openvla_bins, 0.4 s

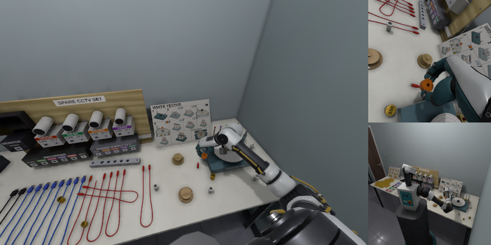R 111 178 728, 0 78 62, -92 -24 31, 24, tips 15 26 124, 24 65 125, 6 66 125, -10 43 56, -22 42 51. Base. Camera 738, 0 -78 -62

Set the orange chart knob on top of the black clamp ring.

128 128 128 128 128 128 26 128 128 128 128 128 128 128 128 128 128 128 128 128 128 128 113 94 118
